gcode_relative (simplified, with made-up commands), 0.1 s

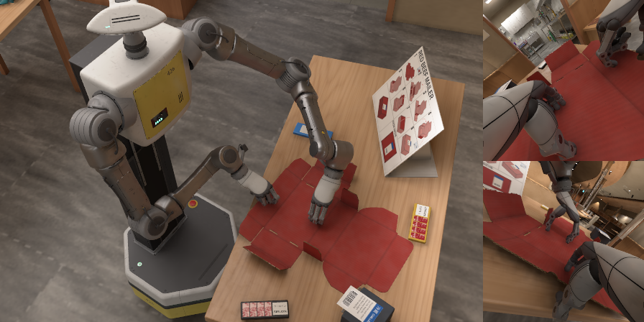R 419 101 13, 16 10 -98, 99 -4 16, 28, tips 15 20 122, 17 81 124, 7 47 80, -11 43 71. L 602 162 17, 1 -1 -100, -13 99 -1, 75, tips 11 -5 133, 25 -97 135, 6 -96 134, -11 -97 131. Base. Camera 1036 -786 1592, -39 49 -78, 82 57 -5

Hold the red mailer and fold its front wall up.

T1 G91 G1 X4.6 Y0.1 Z0.8 A2.7 B-2.5 C-0.6 S27.8
T2 G91 G1 X0.0 Y0.0 Z0.0 A0.0 B0.0 C0.0 S73.5
